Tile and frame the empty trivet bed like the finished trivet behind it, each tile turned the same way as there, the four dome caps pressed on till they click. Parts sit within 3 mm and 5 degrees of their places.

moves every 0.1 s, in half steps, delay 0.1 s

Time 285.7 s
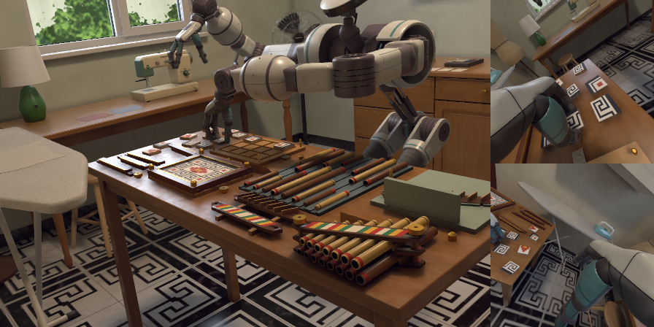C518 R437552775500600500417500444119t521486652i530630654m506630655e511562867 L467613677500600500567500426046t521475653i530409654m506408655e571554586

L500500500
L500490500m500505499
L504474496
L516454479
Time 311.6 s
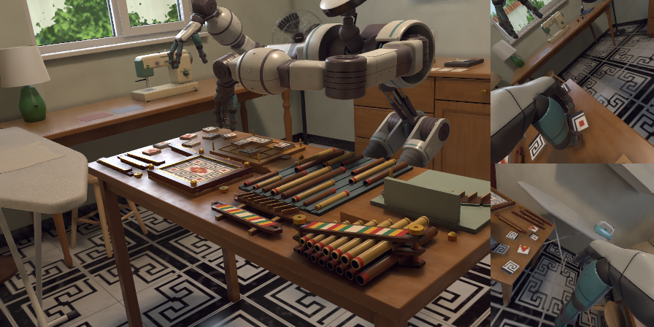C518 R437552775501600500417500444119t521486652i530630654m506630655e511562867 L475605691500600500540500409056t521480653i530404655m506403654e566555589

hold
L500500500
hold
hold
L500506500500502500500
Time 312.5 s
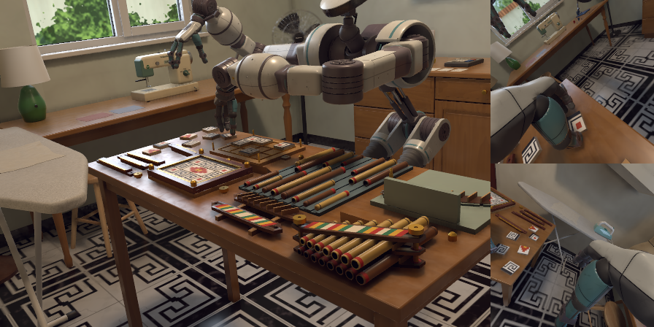C518 R437552775500600500417500444119t521486652i530630654m506630655e511562867 L475609692500600500538500407057t521481653i529404655m506403654e564558591

L500518500
L500510500
hold
hold
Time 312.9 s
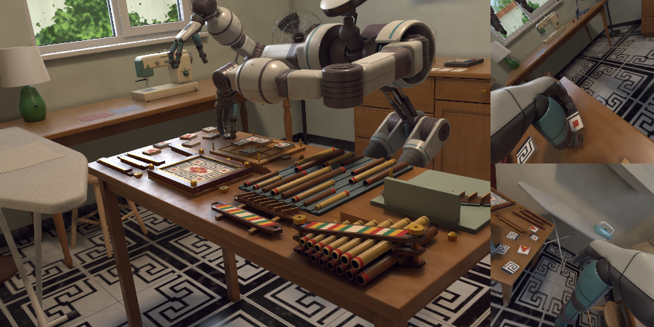C518 R437552775500600500417500444119t521486652i530630654m506630655e511562867 L475613692500600500537500407056t521481653i529404655m506403654e564561591

Lt500499500i501500500m500501500
L500502500t500496500i500504500m500504500
Lt500492500i500507500m500507500
Lt500489500i500511500m500510500
Lt500498500i500501500m500501500
Lt500495499i500502499m500500499
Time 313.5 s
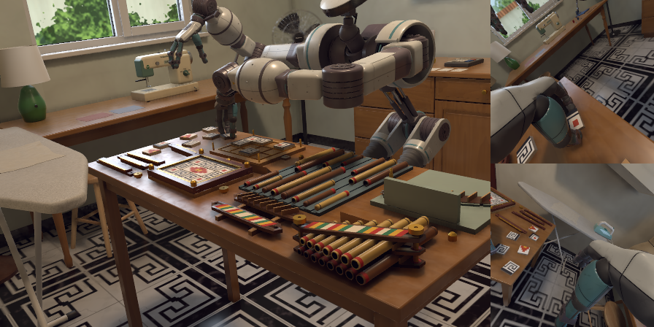C518 R437552775500600500417500444119t521486652i530630654m506630655e511562867 L474612692500600500537500407047t521476653i530409655m506409655e564561591

Lt501490498i500504499m500501499
hold
L500500500t501490498i500507499m500505499
L500488497e497486500
L501474493e505478494
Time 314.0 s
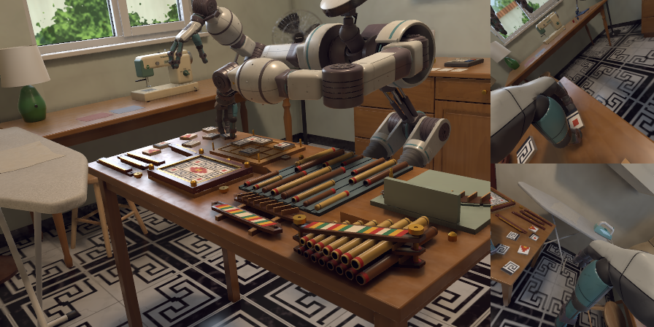C518 R437552775500600500417500444119t521486652i530630654m506630655e511562867 L474613692500600500537500407046t522474653i530408654m505408654e564561591

L502456467500494500500t500490499i500507499e522472482
L503446436500486500500e539472468
L503458403500480500500e555480456
L503478382501476499500e569488449
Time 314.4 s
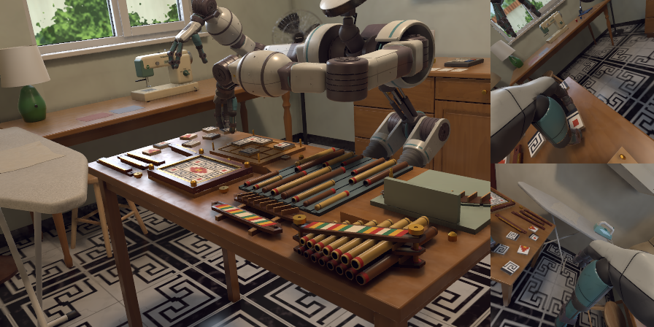C518 R437552775501600500417500444119t521486652i530630654m506630655e511562867 L475605685500600500542500409046t522475653i530409654m505409654e568556588

L504492372501476499500e573494450
L502496374500476500500e576498453
L503502385500476500500e564502463
L502506401500478500500e555502471
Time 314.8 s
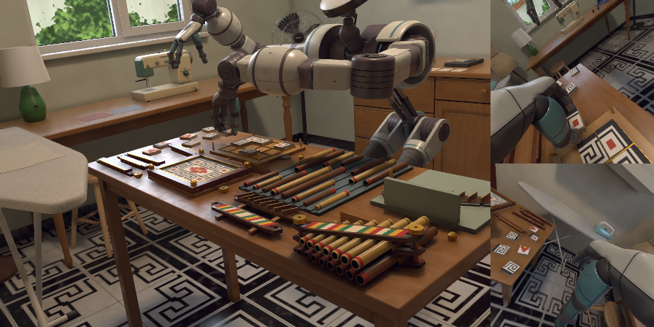C518 R437552774500600500417500444119t521486652i530630654m506630655e510563866 L476602660500600500557500418046t521475653i530409654m505409654e584554577

L503512430497486500500
L500514460497492500500
L500508484
hold
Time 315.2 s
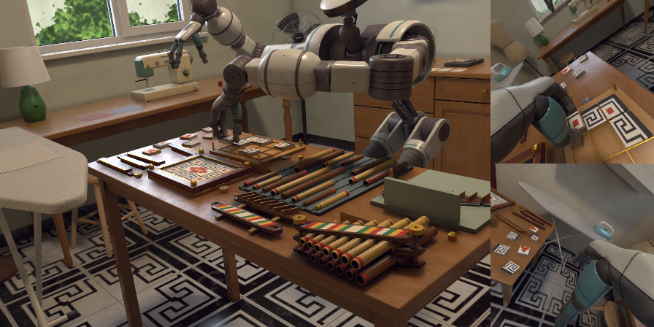C518 R437552774500600500417500444119t521486652i530630654m506630655e510562867 L477604644500600500566500425046t521475653i530409654m505409654e593555573

hold
hold
L499504501500504500500
L499510501500508500500
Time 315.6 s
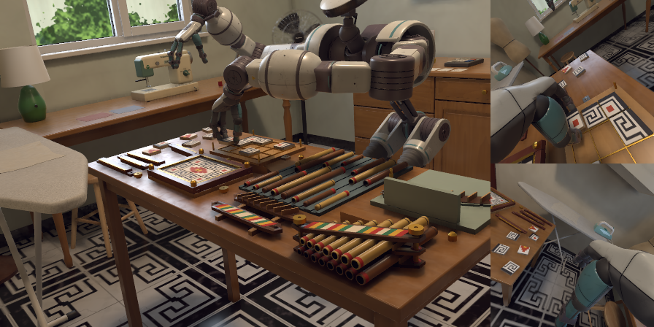C518 R437552775500600500417500444119t521486652i530630654m506630655e510562867 L477604643500600500565500424046t521475653i530409654m505409654e593556573

L500516500
L500518500500504500500
L500516500
L500514500
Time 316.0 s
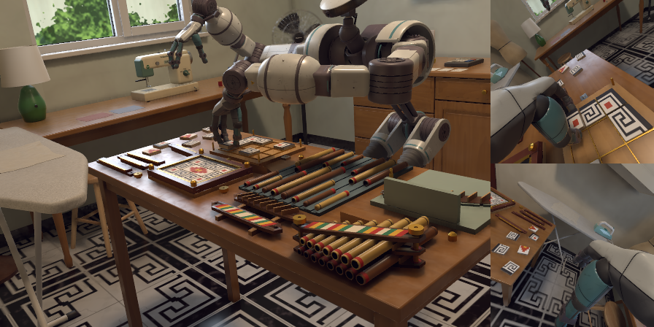C518 R437552775501600500417500444119t521486652i530630654m506630655e510562867 L477608643500600500563500422046t521475653i530409654m505409654e592558573

L500512500
L500508500
hold
hold
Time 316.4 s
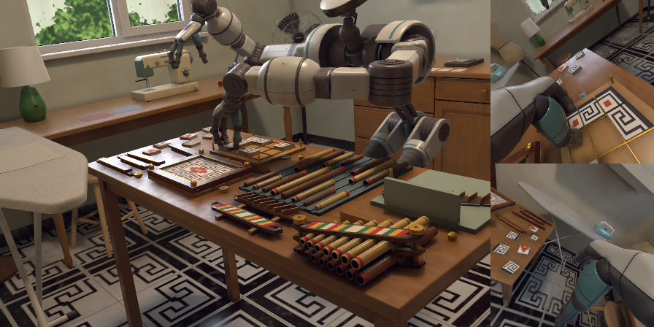C518 R437552775500600500417500444119t521486652i530630654m506630655e510562867 L477610643500600500563500422045t521475653i530409654m505409654e592559573

hold
L500500500t500492499i500505500m501503500
Lt500497500i500502500m500501500
Lt500501500i500500499m499500500
Li500499500m500499500
Lt500501500i500499500
Lt500501500i500499500m500499500
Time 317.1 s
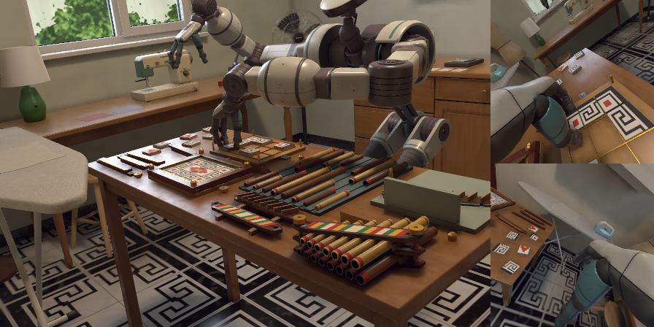C518 R437552775501600500417500444119t521486652i530630654m506630655e510562867 L477610643500600500563500422049t521477653i530407655m505408655e592559573

Lt500503500i500497500m500497500
Lt500504500i500496500m500496500
Lt500504500
Lt500502500
L499492501
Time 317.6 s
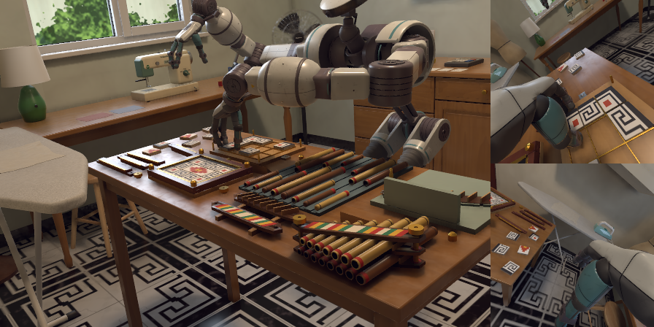C518 R437552775501600500417500444119t521486652i530630654m506630655e510562867 L477610643500600500563500422057t521481653i530404655m505404655e592559573

L497480503e496482502
L480470520500496500500
L456466544500492500500
L432474568499488499500e426474541
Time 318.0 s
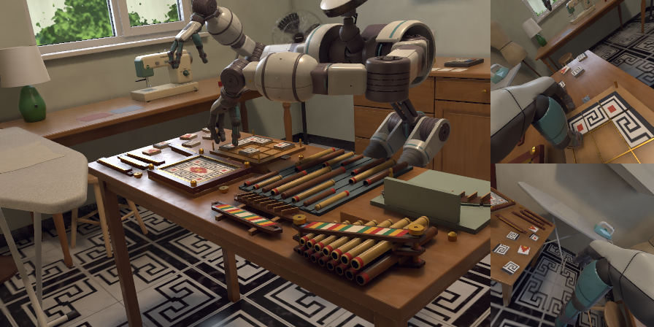C518 R437552774500600500417500444119t521486652i530630654m506630655e510562867 L473604647500600500565500424057t521481653i530403655m505403655e587555576

L417484582500484500500e414474552
L412494588500484500500e407478562
L409500588499482501500e412484566
L413504583500484503500e419490567
